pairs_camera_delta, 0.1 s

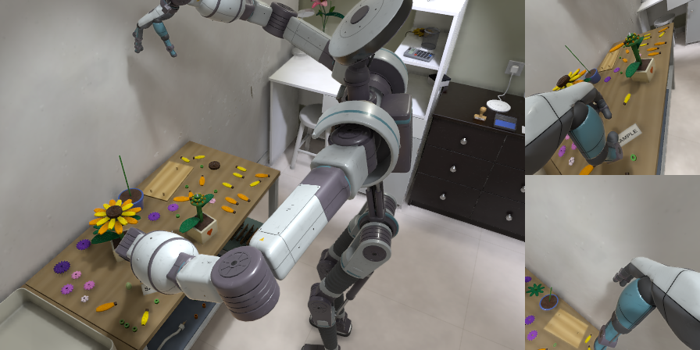R -393 -458 1540, 0 77 64, -95 -20 24, 119, tips 21 -14 152, 30 130 154, 6 130 155. L -360 300 1391, 2 79 61, 28 59 -76, 18, tips 24 -31 133, 25 -84 135, 9 -54 93. Base. Camera 1271, 0 -77 -64

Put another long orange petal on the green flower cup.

R: position x=+0 y=+0 z=+1 rotation rx=+0.0 ry=+0.0 rz=+0.0 thumb thumb_x=+0 thumb_y=+0 thumb_z=+0 index index_x=+0 index_y=+0 index_z=+0 | L: position x=-41 y=+38 z=-7 rotation rx=+0.5 ry=-1.6 rz=-0.7 grip=+1 thumb thumb_x=+0 thumb_y=+0 thumb_z=+0 index index_x=+0 index_y=-1 index_z=+0 middle middle_x=+0 middle_y=+0 middle_z=-1 | base forward=+0 left=+0 turn_left=+0.0
